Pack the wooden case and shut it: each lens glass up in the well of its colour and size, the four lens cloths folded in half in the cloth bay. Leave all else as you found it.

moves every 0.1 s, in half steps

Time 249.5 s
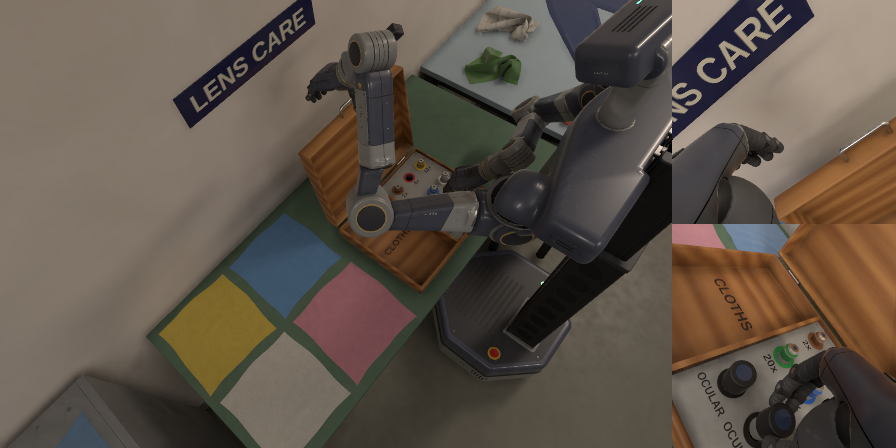C561 R558789417500600497402500520023t515525624i525564626m506564625r490543556l478541551e617771476 L479688424500600500575500434096t515512623i521394624m504394625r487393622l472396602e493697359

R503504500
R503506500
R502508499
R502508499
R503506500
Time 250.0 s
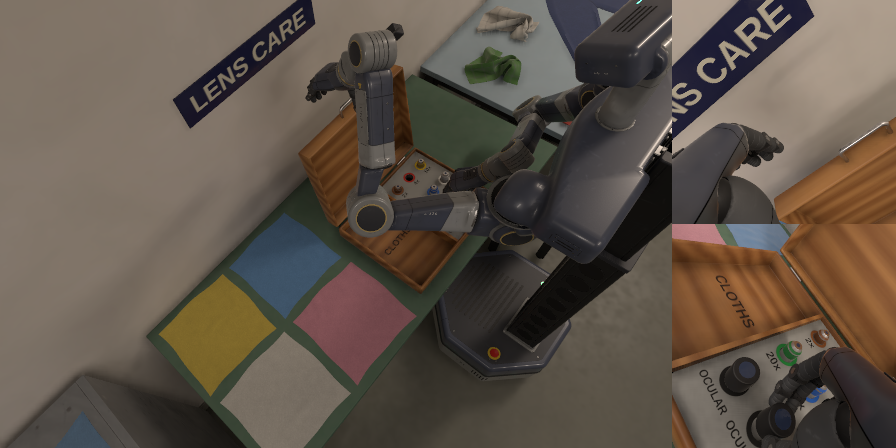C561 R558791417500600497402500520023t515525624i525563626m506564625r490543556l478541551e618771477 L479688424500600500575500434096t515512623i521394624m504394625r487393622l472396602e493697359

R503506500
R503508500
R503508500
hold
R502504499
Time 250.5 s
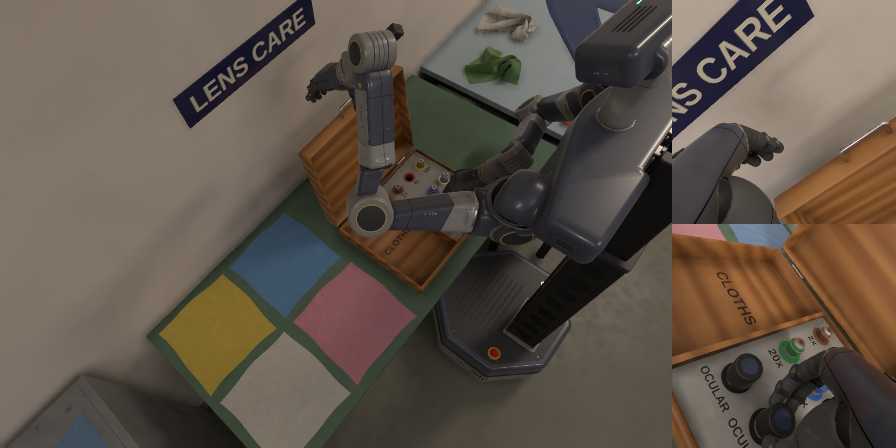C561 R558793417500600497402500520023t515525624i525563626m506564625r490543556l478541551e620771477 L479688424500600500575500434096t515512623i521394624m504394625r487393622l472396602e493697359

hold
hold
R503500500
hold
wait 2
Rt502507499i499496499m500498499
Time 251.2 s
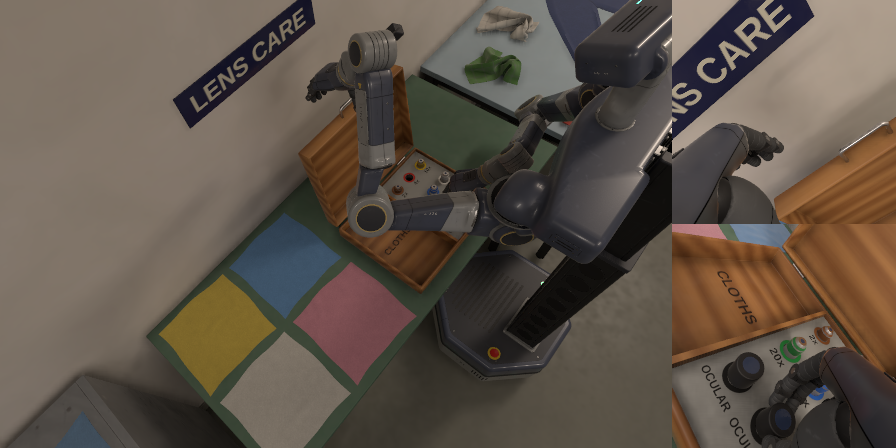C561 R558794417500600497402500520023t515525624i525563626m506564625r490543556l478541551e620771477 L479688424500600500575500434096t515512623i521394624m504394625r487393622l472396602e493697359

Rt501500500i500499500m500499500
Rt500498500i500501500m500502500
Rt499497500i500503500m500503500
Rt500497500i500504500m500504500
Rt500493500i500510500m500509500r500499502l500499501
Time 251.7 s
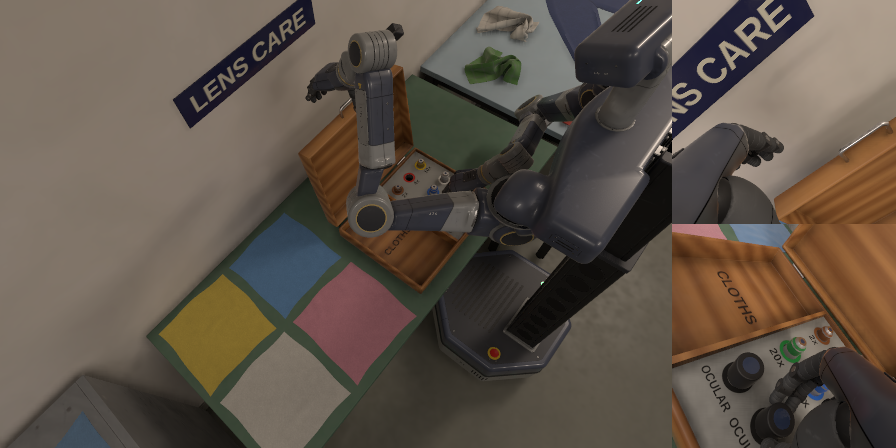C561 R558794417500600497402500520029t515522625i525566626m506566625r490543556l478541551e620771477 L479688424500600500575500434096t515512623i521394624m504394625r487393622l472396602e493697359

Rt500495500i499510500m500510500r500498504l501497503
Rt500497500m500507500r500499503l501498505
Rr500499506
hold
Rr500499505l500501503
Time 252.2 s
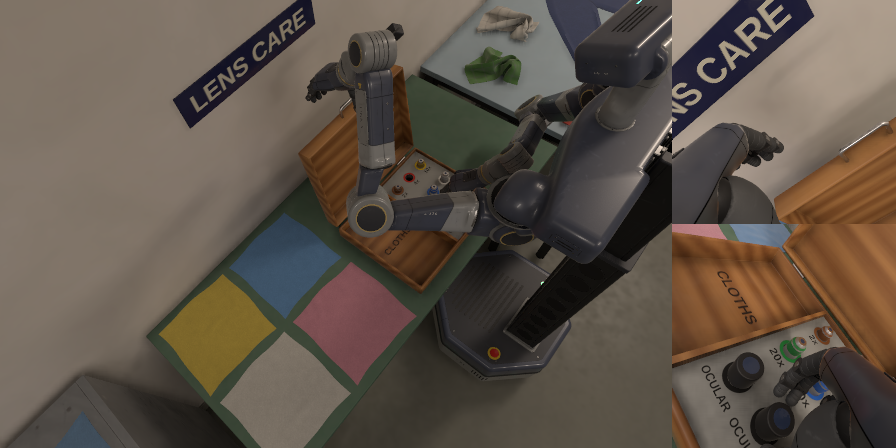C561 R558794417500600497402500520044t515517625i524577626m506576626r490541563l478539556e620771477 L479688424500600500575500434096t515512623i521394624m504394625r487393622l472396602e493697359

Rr500500502l501500504
Rr500500502l500500502
Rl500500501
Rl500500501
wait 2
R502492499t500503499i500497499m500498499
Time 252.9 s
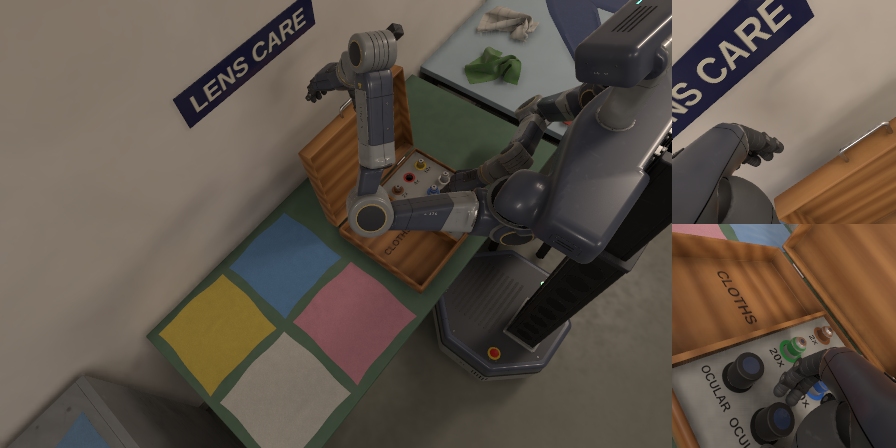C561 R558794417500600497402500520044t515517625i524577626m506576626r490540566l478539560e620771477 L479688424500600500575500434096t515512623i521394624m504394625r487393622l472396602e493697359

R502484499t500508499i499495499m500496499r500500498l501500498
R503476500t500502500i500498500m500499500r500499500l501500500
R503466500t500505500i500497500m500498500r500500499l500500499
R503454500t500497500i500501500m500501500r500500501l500500501e468494493
R503446503t500498500e461488494
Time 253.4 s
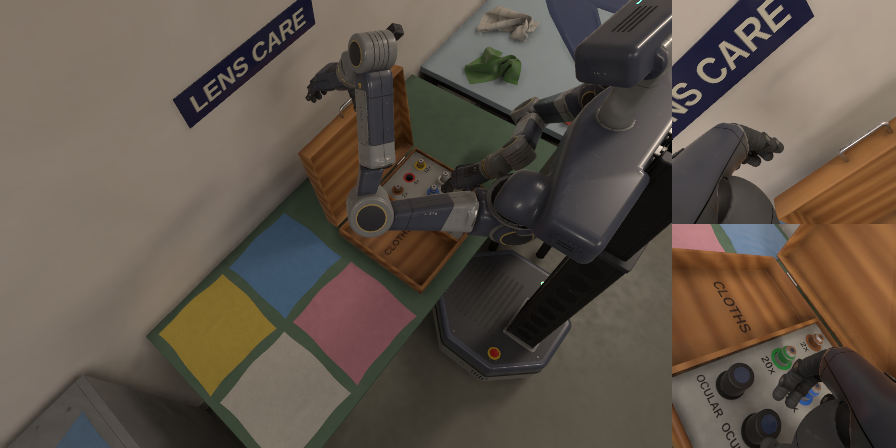C561 R558786417500600497402500520035t515522624i524572625m506573625r490540565l478539559e615771475 L479688424500600500575500434096t515512623i521394624m504394625r487393622l472396602e493697359

R502446514500502500500e469486501
R501452528500504500500
R501468550500504500500
R501484568502506499500
R501494581502508499500
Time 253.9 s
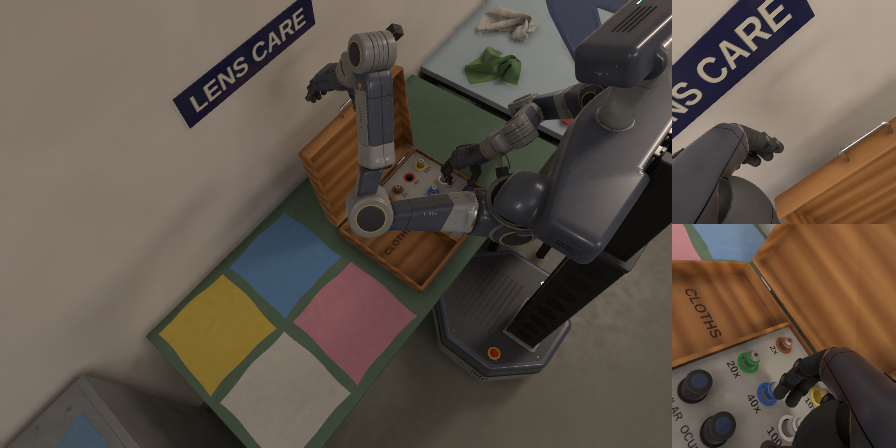C561 R558776425500600497403501523039t515520624i523574625m506574625r490540566l479539560e615768479 L479688424500600500575500434096t515512623i521394624m504394625r487393622l472396602e493697359

R501500587500508500500
R501502587501508502500e572496528
R500502585503510500500e563494524
R500502585502510499500e560494517
R499502588500508500500e557494511
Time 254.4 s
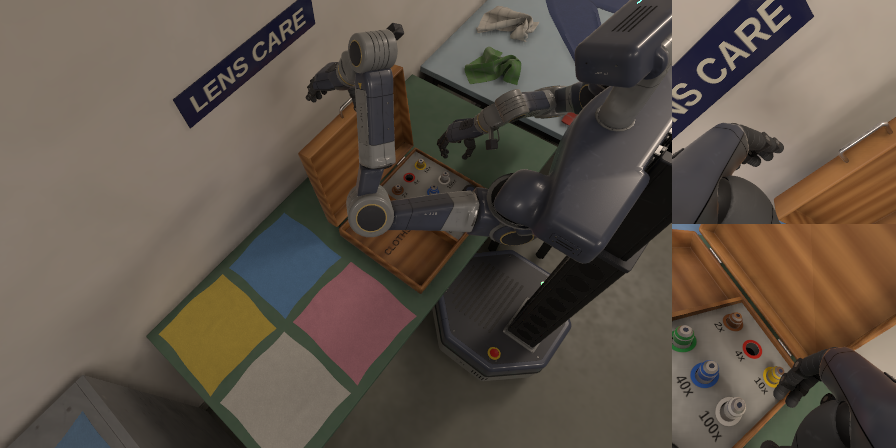C561 R557776449500600498405501531039t515520624i523574625m506574625r490540566l479539560e633768485 L479688424500600500575500434096t515512623i521394624m504394625r487393622l472396602e493697359

R499502588501508502500e553492509
R501502587503508500500
R501502587503510500500
R500502585501510502500
R500502585500508500500
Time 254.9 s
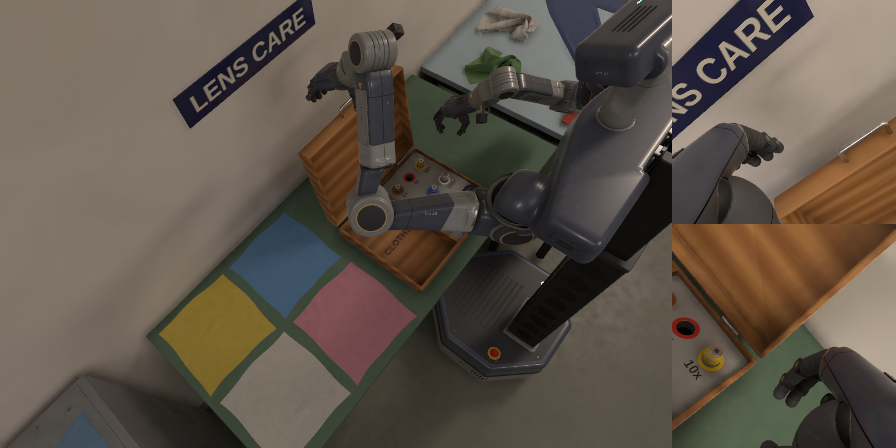C561 R557777473500600499408501538039t515520624i523574625m506574625r490540566l479539560e645766487 L480688424500600500575500434096t515512623i521394624m504394625r487393622l472396602e493697359

R498502586502508499500
R491500584503508500500
R483500578501508502500e499480520
R471502573501508502500e485476526
R458502568501508502500
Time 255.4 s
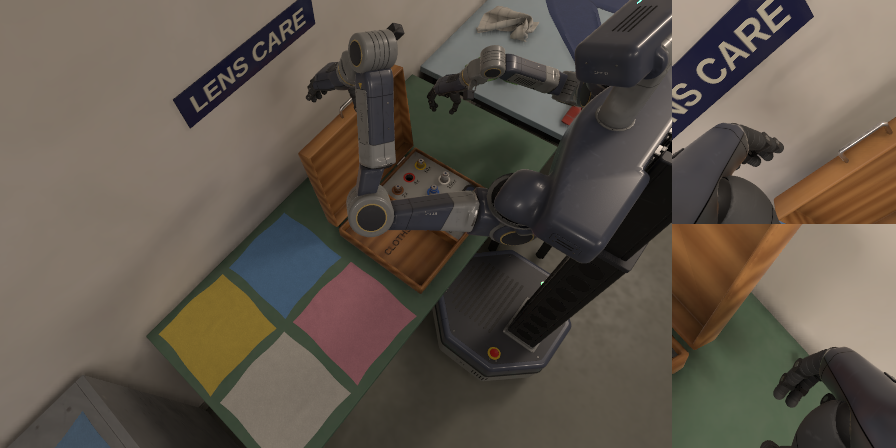C561 R553778498500600499411501546039t515520624i523574625m506574625r490540566l479539560e646761491 L480688424500600500575500434096t515512623i521394624m504394625r487393622l472396602e493697359

R450502565500506500500
R443502563500506500500
R440502562501508502500
R440500560501506502500e450468522
R442500558501506502500e449464520
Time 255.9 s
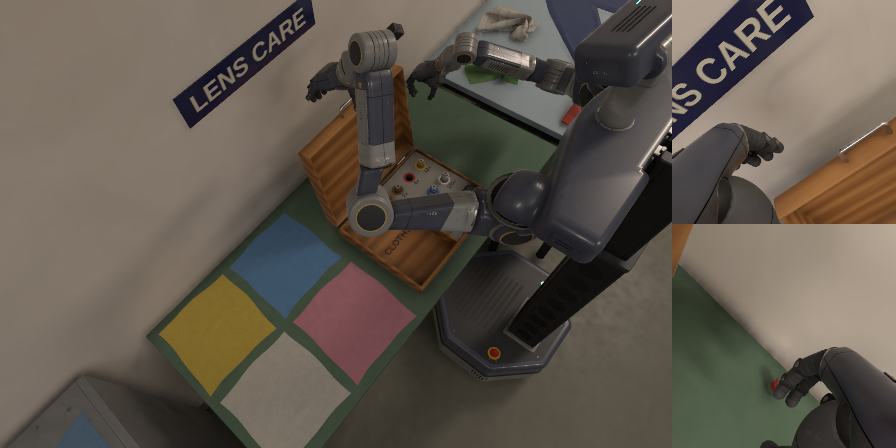C561 R537779516501600499414501551039t515520624i523574625m506574625r490540566l479539560e634754498 L479688424500600500575500434096t515512623i521394624m504394625r487393622l472396602e493697359

R443502560503506500500e447468515
R447512554501506502500e448474508
R453520546501506502500
R468532533
R483542520
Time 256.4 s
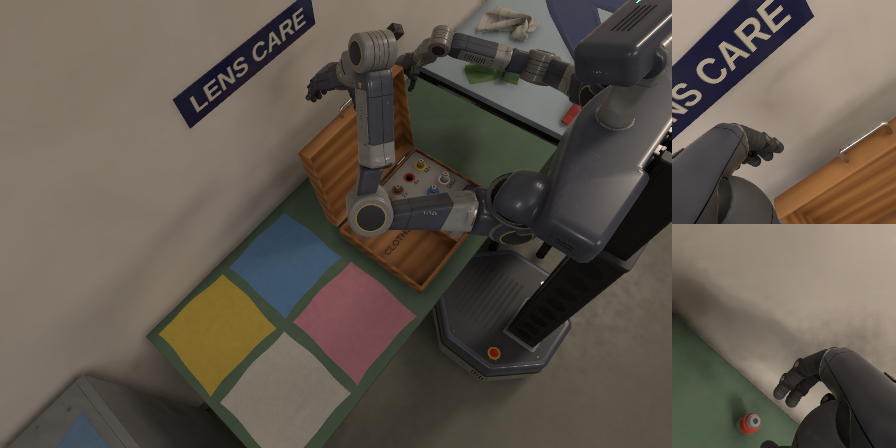C561 R524783530501600499416501555039t515520624i523574625m506574625r490540566l479539560e621747500 L479688424500600500575500434096t515512623i521394624m504394625r487393622l472396602e493697359

R494550508501502502500
R498554501
R502550499
R502542499
R502534499
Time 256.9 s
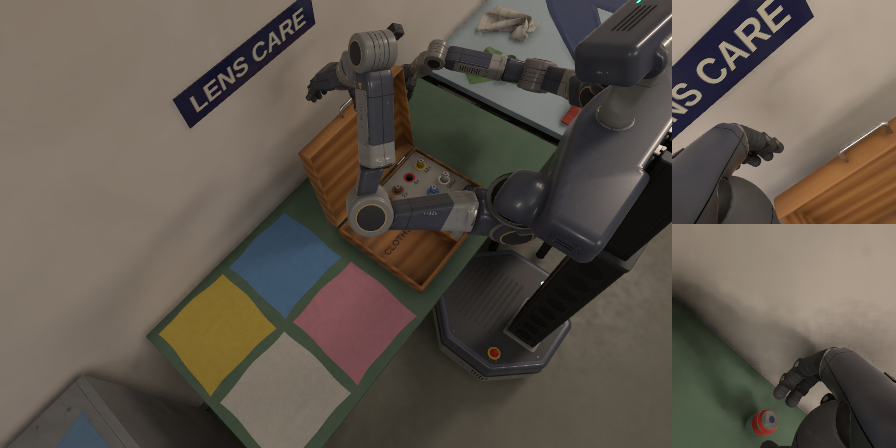C561 R523797531500600499417501556039t515520624i523574625m506574625r490540566l479539560e620752497 L480688424500600500575500434096t515512623i521394624m504394625r487393622l472396602e493697359

R503526497
R503518497
R502512499
hold
hold
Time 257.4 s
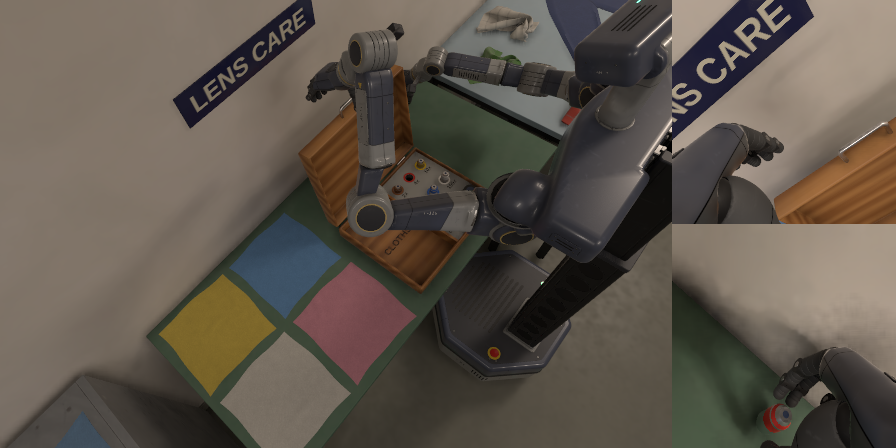C561 R522801531500600500417500556039t515520624i523574625m506574625r490540566l479539560e620754495 L479688424500600500575500434096t515512623i521394624m504394625r487393622l472396602e493697359

hold
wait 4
Rt500504500i500495500m500496500
hold
Rt500504500i500495500m500496500
Rt500504500i500495500m500496500
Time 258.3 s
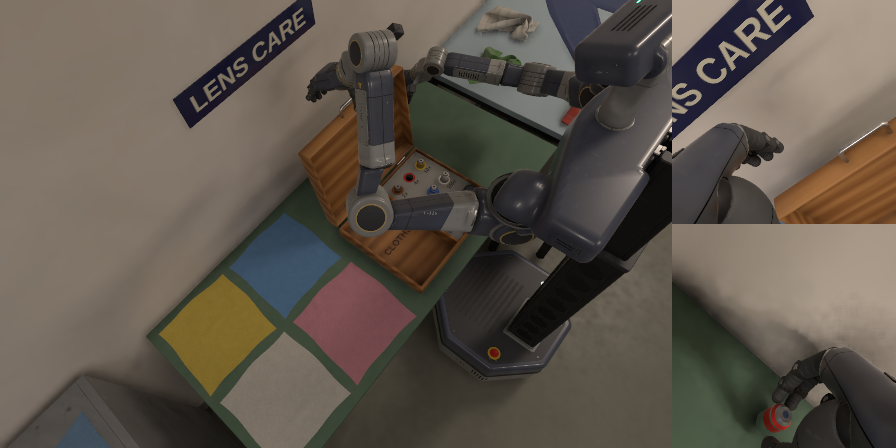C561 R522801531500600500417500556030t515524624i523569625m506570625r490540566l479539560e620754495 L479688424500600500575500434096t515512623i521394624m504394625r487393622l472396602e493697359

Ri500495500m500496500
Rt500503500i500495500m500496500
Rt500503500i500495500m500496500
R503498497t500504500i500501500m500496500
Rt500504500i500502500m500496500
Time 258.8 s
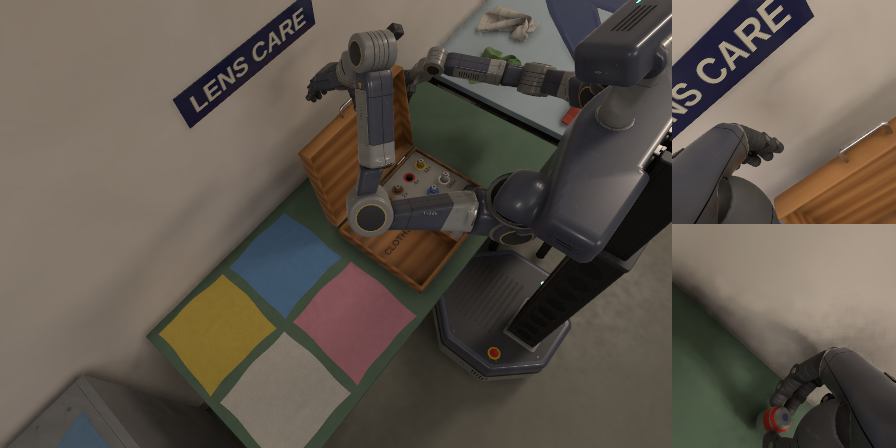C561 R523801531500600500417500556021t515529624i524565626m506564625r490540566l479539560e620754495 L479688424500600500575500434096t515512623i521394624m504394625r487393622l472396602e493697359

Rt500499500m500496500
Rt500499500i500499500m500501500
Rt500504499i500497499m500499499r500500499l500500499
Rt500506499i500496499m500499499r500500497l500500497
Rl501500497
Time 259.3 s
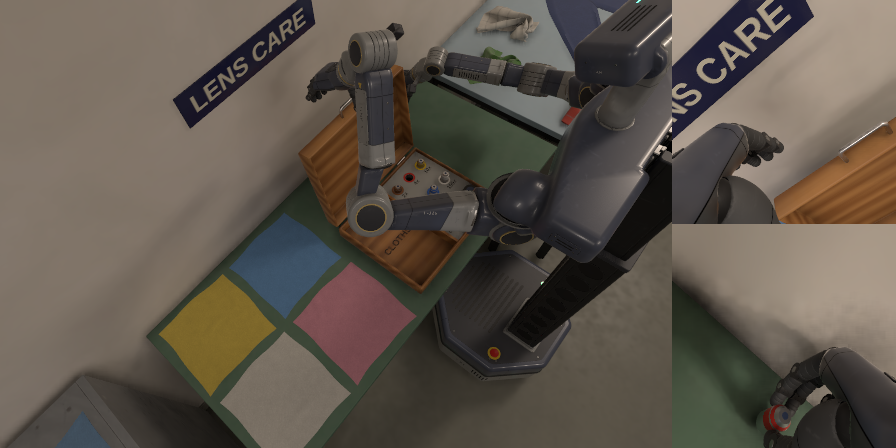C561 R523801531500600500417500556019t515530624i524564625m506563625r490540564l478539558e620754495 L479688424500600500575500434096t515512623i521394624m504394625r487393622l472396602e493697359

Rr500500497
Rt501505499m500497499r500500497l501501498
Rt501506498i499496499l500500498
Rt501507498r500500497l500500498
Ri499495499m500497499r500500497l500501498
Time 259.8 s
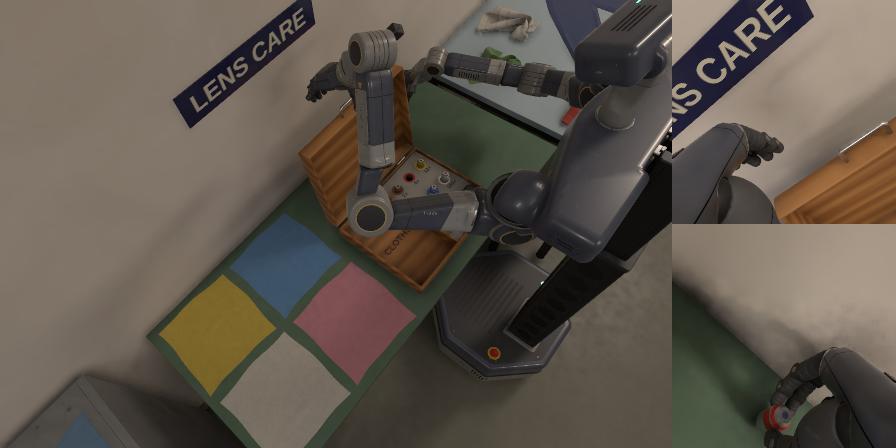C561 R523801531500600500417500556018t515531624i524564625m507562625r490540560l479540554e620754495 L479688424500600500575500434096t515512623i521394624m504394625r487393622l472396602e493697359

R502494499l501501498
R502488499t501507499m499496499r500501498l500501498
R502478499t501508498r500501498l500501498e498486510
R502468499i499495499
R502456499t501509498i499494499r500501499
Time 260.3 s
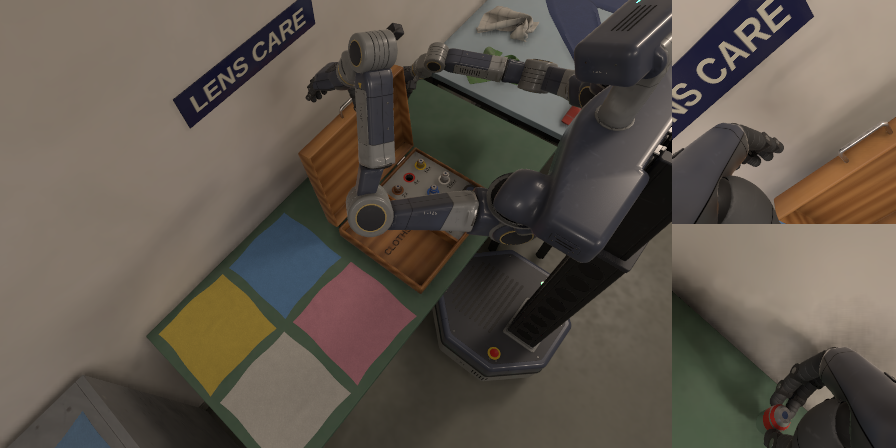C561 R523797531500600500417500556017t515531624i524564625m506562625r490541557l478541552e621752497 L479688424500600500575500434096t515512623i521394624m504394625r487393622l472396602e493697359

R502448499t501510497i499493498m500496498
R505440496r499501499
R508436491r499501499
R518442481500498500500t501511497
R531454468r500501499e523496509
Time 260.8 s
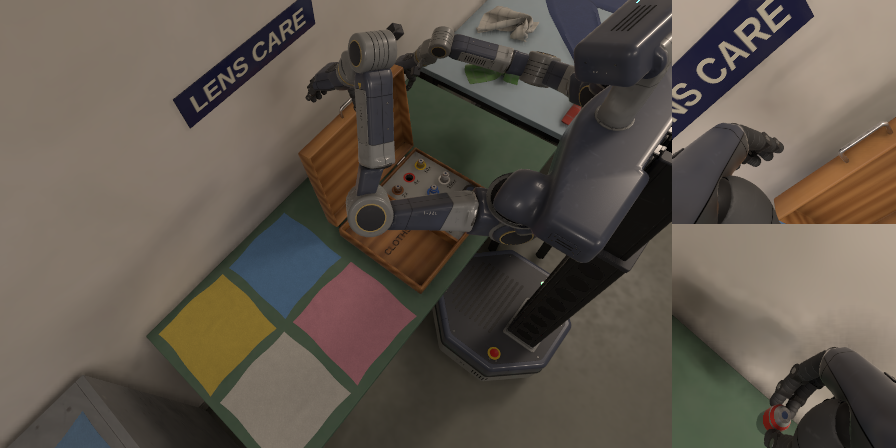C561 R525781528500600500416500555016t515531624i524563625m506561624r490542556l478541551e622748500 L479688424500600500575500434096t515512623i521394624m504394625r487393622l472396602e493697359

R543472455500496500500e537508503
R552486444500494500500e546520495
R558496436e548528488
R560498435499496498500
R560498435499494498500
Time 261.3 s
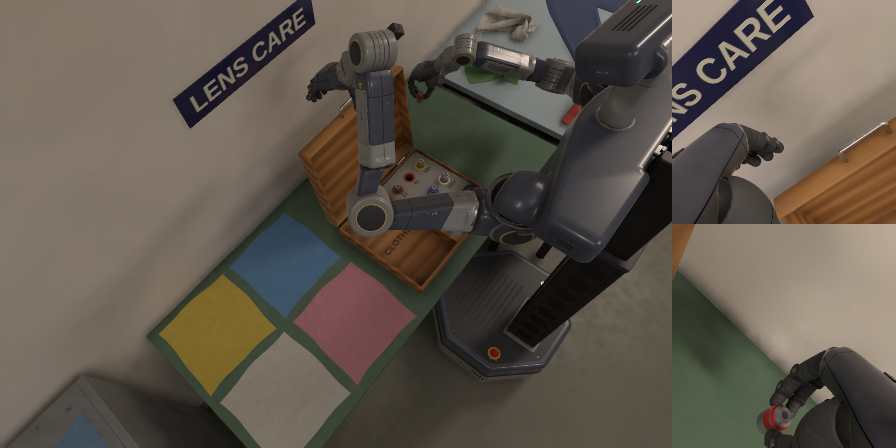C561 R539778512500600500414500552016t515531624i524563625m506561624r490543556l478541551e634754497 L480688424500600500575500434096t515512623i521394624m504394625r487393622l472396602e493697359

R560498435500494500500
R561500433500494500500e546526476
R560500435499494498500
R559498433499494498500
R557498435499494498500
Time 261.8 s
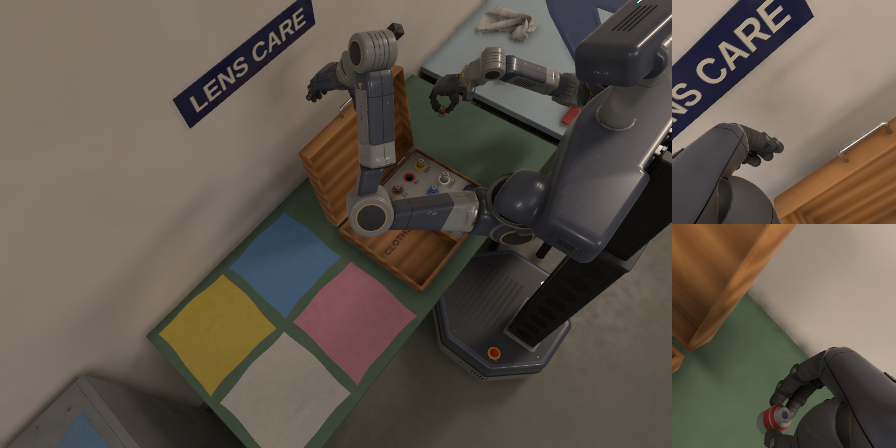C561 R555778495499600501412499547016t515531624i524563625m506561624r490543556l478541551e647762490 L480688424500600500575500434096t515512623i521394624m504394625r487393622l472396602e493697359

R546498437
R526500435499496498500e508512485
R499500435e483504499
R475500437e455500510
R456500437
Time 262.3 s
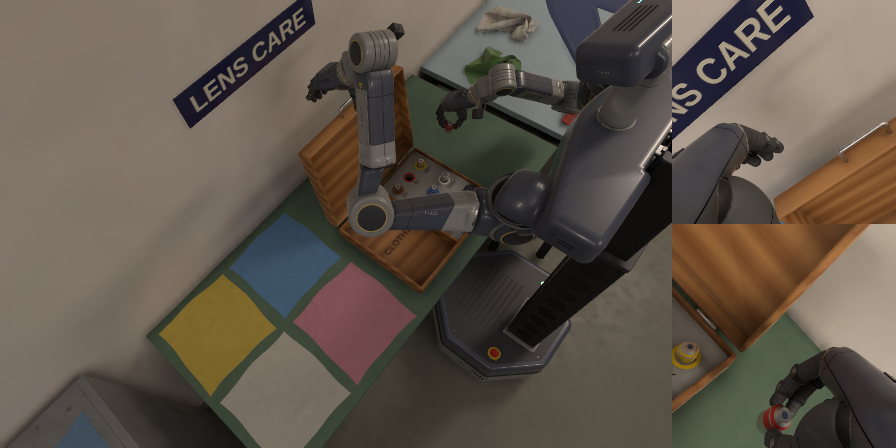C561 R556778478500600500411500545016t515531624i524563625m506561624r490543556l478541551e646766486 L480688424500600500575500434096t515512623i521394624m504394625r487393622l472396602e493697359

R443500438500498500500
R441498438
R441498438
R441498438e412482502
R441498438e414480498
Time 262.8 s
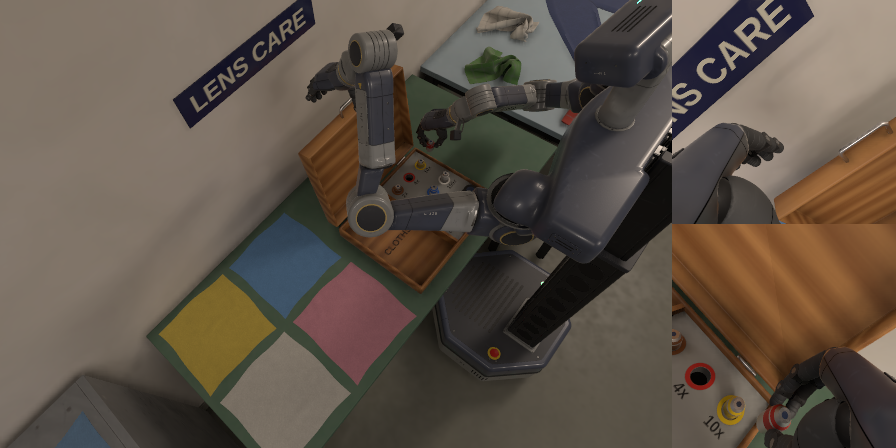C561 R541778463500600500410500544016t515531624i524563625m506561624r490543556l478541551e623763488 L479688424500600500575500434096t515512623i521394624m504394625r487393622l472396602e493697359

R442498442e420482490
R447500445e429482482
R457504453
R466510464
R475520474
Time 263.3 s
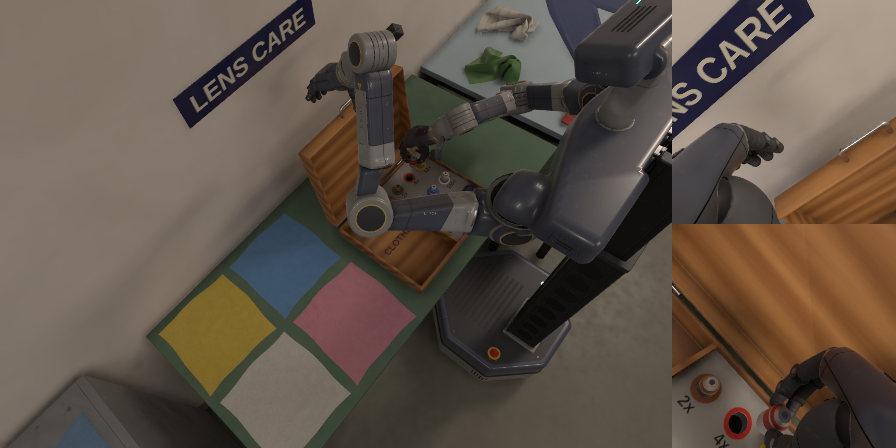C561 R526780448500600500410500544016t515531624i524563625m506561624r490543556l478541551e606759484 L479688424500600500575500434096t515512623i521394624m504394625r487393622l472396602e493697359

R487528485
R496534493
R500534497
R503530500
R503524500
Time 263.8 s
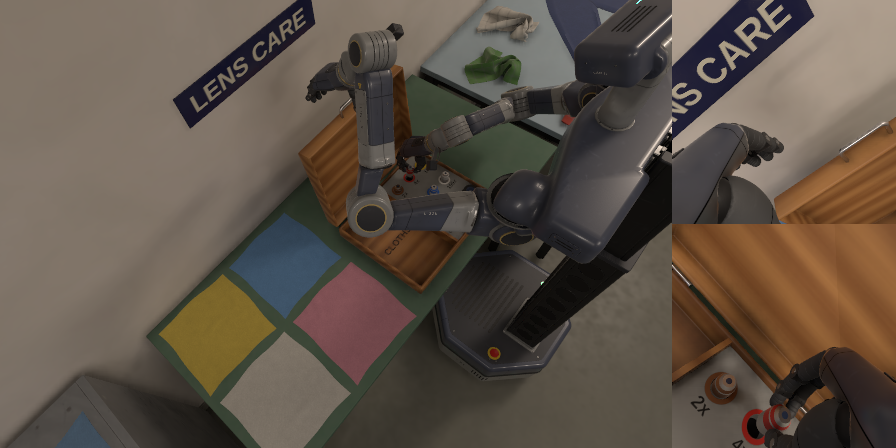C561 R524788447500600500410500544016t515531624i524563625m506561624r490543556l478541551e607763481 L479688424500600500575500434096t515512623i521394624m504394625r487393622l472396602e493697359

R503518500e507502502
R503512500
R503506500
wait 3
R503498500
R501500502497500500500
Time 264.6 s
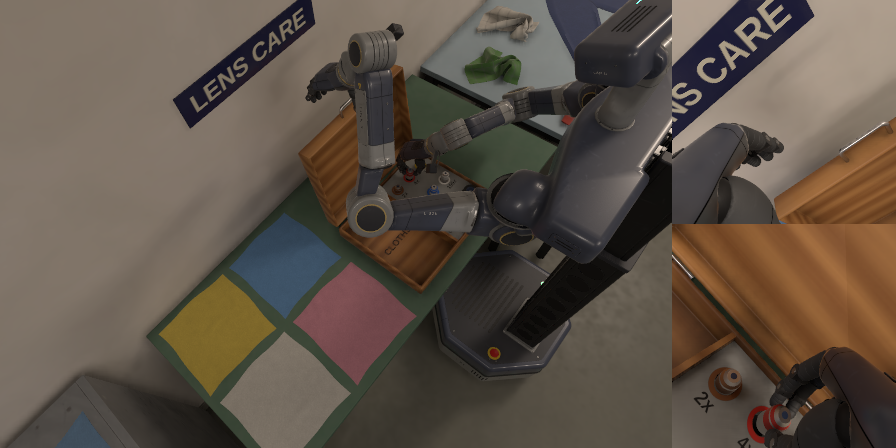C561 R524791447500600500410500544016t515531624i524563625m506561624r490543556l478541551e608764481 L479688424500600500575500434096t515512623i521394624m504394625r487393622l472396602e493697359

R501502502494500500500
R501502504494500500500
R503504503
R503506500i499492498m501497500
R502506499
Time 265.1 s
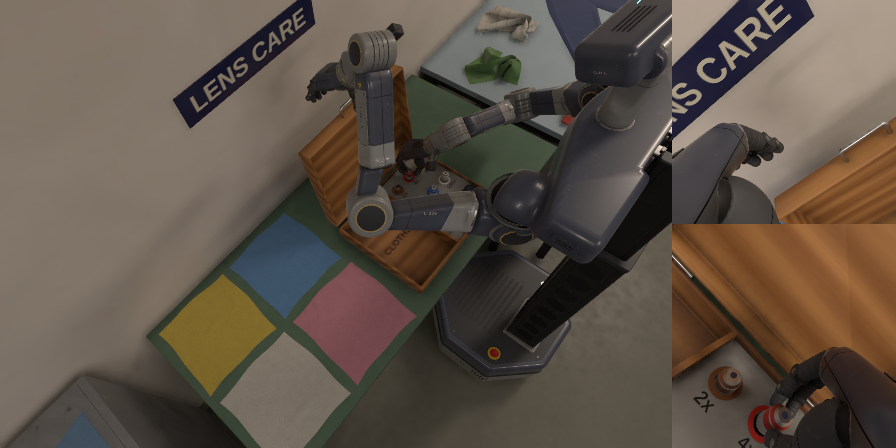C561 R524792447500600497410502544016t515531624i524563625m506561624r490543556l478541551e610764481 L479688424500600500575500434096t515512623i521394624m504394625r487393622l472396602e493697359

R502506499
R503508500
R503508500
R503506500
R503504500t503510497m499496498
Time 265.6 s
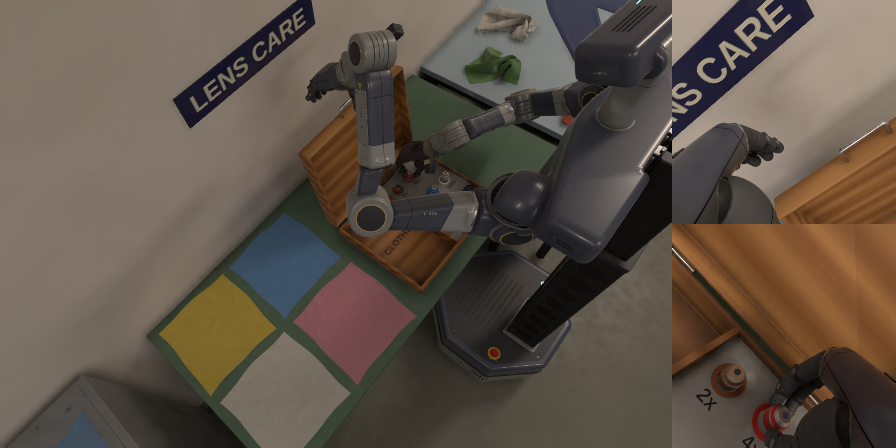C561 R524795447500600497410502544017t514531624i524563626m507562625r490543556l478541551e610765481 L479688424500600500575500434096t515512623i521394624m504394625r487393622l472396602e493697359

R503504500
R503504500
hold
R502500499
R502500499
hold
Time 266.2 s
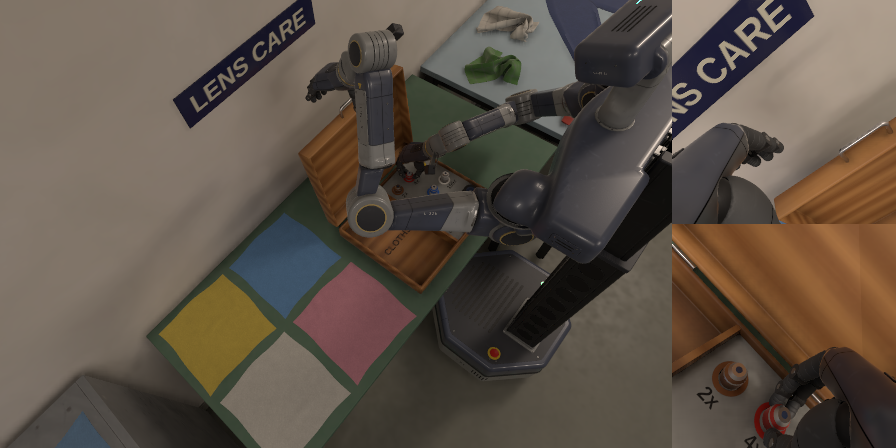C561 R524796447500600497410502544016t516531624i524563626m506561625r490543556l478541551e611766480 L479688424500600500575500434096t515512623i521394624m504394625r487393622l472396602e493697359

hold
Rt501508498i498494498m500498499
Rt500503500i499498500m500499500
Rt500499500i500501500m500501500
Rt500498500i501502500m500502500
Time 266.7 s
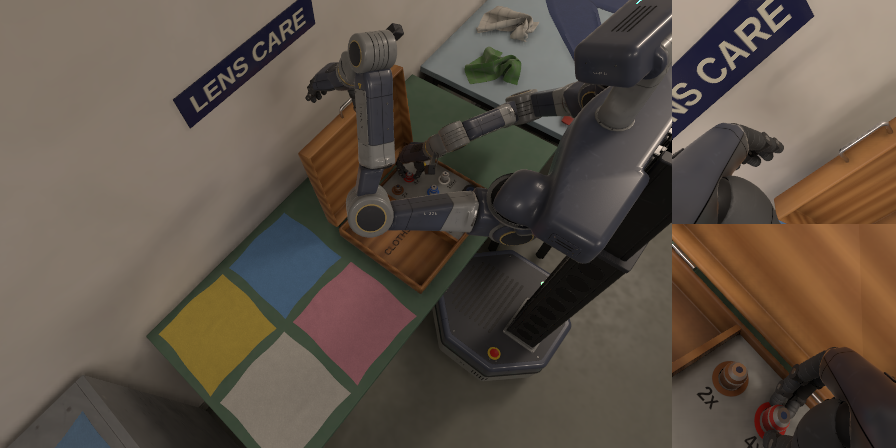C561 R524796447500600497410502544019t515529624i524565626m506562625r490543556l478541551e611766480 L479688424500600500575500434096t515512623i521394624m504394625r487393622l472396602e493697359

Rt500497500i500503500m500504500
Rt500496500i500504500m500505500
Rt500492500i500508500m500509500r500500503l500499502
Rt500494500r500499503l500498505
Rm500505500r500498507l500499504
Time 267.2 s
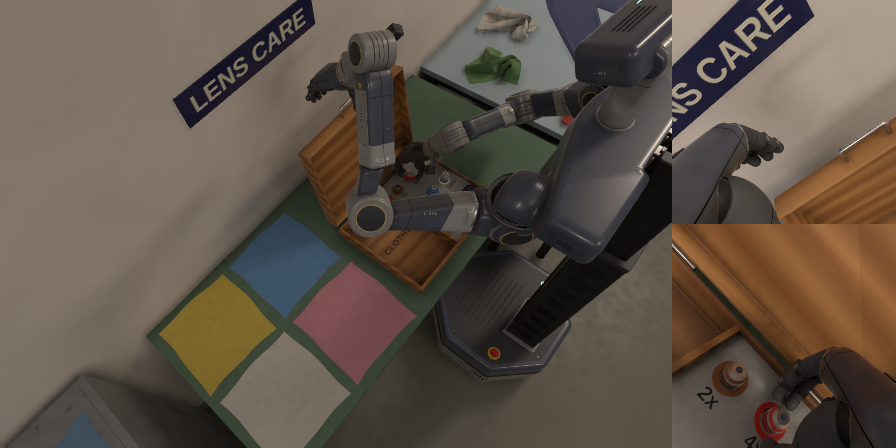C561 R524796447500600497410502544036t515521624i524573626m506572625r490542559l478540554e611766480 L479688424500600500575500434096t515512623i521394624m504394625r487393622l472396602e493697359

Rr500499503
Rr500500502l501500502
Rr500500502
hold
Rr500500502l500500502
Rr500500502
Rr500500502
Rl500500501 Lr500502500
Rr500499501 Li501500500m501500500r500520501l501508504
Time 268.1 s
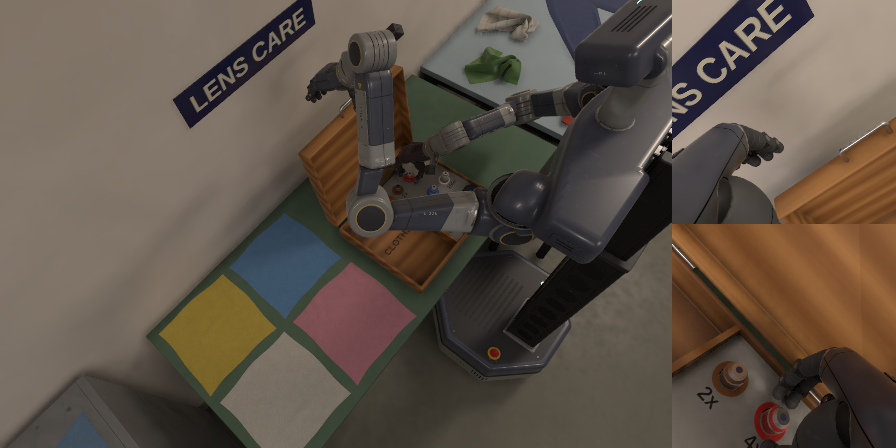C561 R524796447500600497410502544037t515521624i524574626m506573625r490541565l478540559e611766480 L479688424500600500575500434096t515512623i521394624m504394625r487394622l472396602e493697359

Li502500500r501551487l503537506
Rl501499501 Li502500500m502500500r502562457l507561486
Lr502542447l506553460
Lr502515463l505526456
Lr501501487l501504474
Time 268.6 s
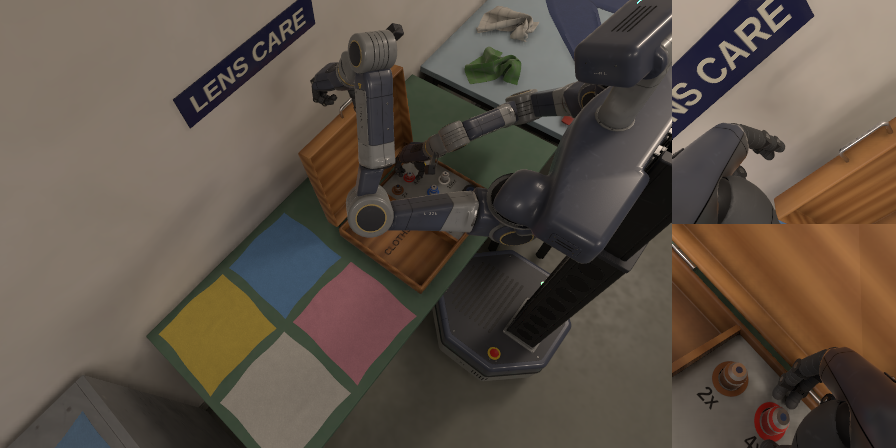C561 R524796447500600497410502544037t515521624i524574626m506573625r490540566l479539560e611766480 L479688424500600500575500434096t515512623i523394624m506394625r490460571l479462571e493697359

Lr500500498l500500492
Ri499498499 Lt500496501i501507501m500504500r500499496l500499495
R503494500t500505499i499496499m500498499l500500499 L506502498501502502500t500488501i501515501m500512500
R503488500t500502500i500498500m500498500 L510506496501504502500i500514501m500512500e500504484
R502480499t500503500i500498500m500499500 L515512493503508503500t500487500i500511500m500512500l500500499e499508474
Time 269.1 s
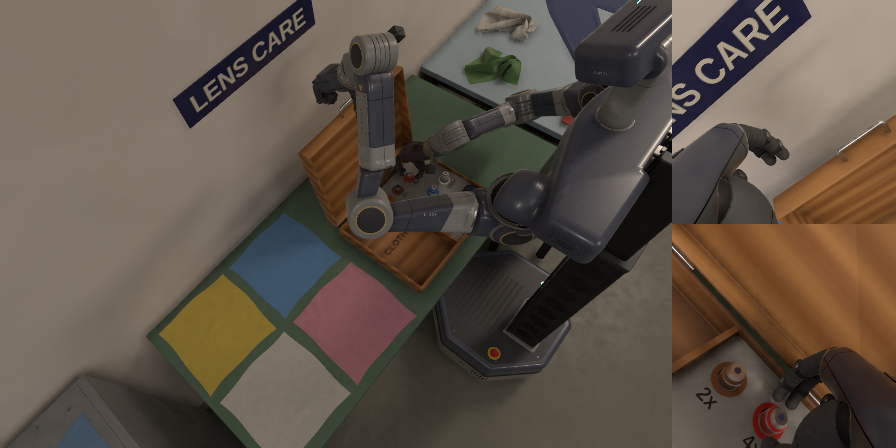C561 R524796447500600497410502544033t515523624i523571625m506572625r490540566l479539560e611766480 L480689424500600501574501433085t515504624i524406626m506402625r490460566l479461560e493698357

R502470499t500506499i500497499m500497499r500501498l500501498 L519516489504512505500t500488500i500511500m500512500e498518467
R503462500t500499500i500501500m500500501r500501500l500500501 L527522485507514505500t500487500i500511500m500512500e500522460
R503456500r500500501l500500501 L530528482508518506500t500487500i500511500m500512500e502528448
R502446499i500502501 L534536481508522506500t500489500i500511500m500512500e506532437
R503444495499496498500 L538540480508524506500t500490500i500506500m500510500e511534430
